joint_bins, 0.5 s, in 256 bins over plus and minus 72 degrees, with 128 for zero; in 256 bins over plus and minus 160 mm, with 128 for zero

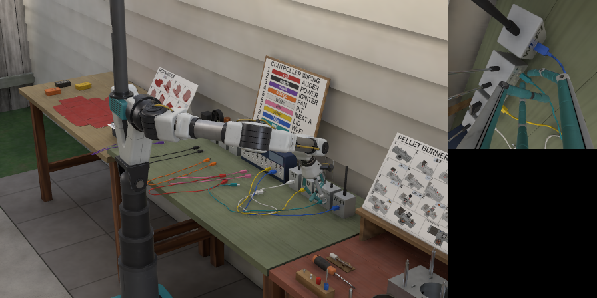R joints 99 61 -121 83 -91 43 19, 655 -385 51, 42 4 -91, -90 -8 -42, 49, tips 0 54 154, 17 10 200, -17 10 199. Torso joints 416. Base. Camera -908 -2318 1330, 46 80 -40, 87 -50 0

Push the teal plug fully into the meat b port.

130 132 127 135 121 129 136 72 128 128 128 128 128 128 128 128 128 128 128 128 128
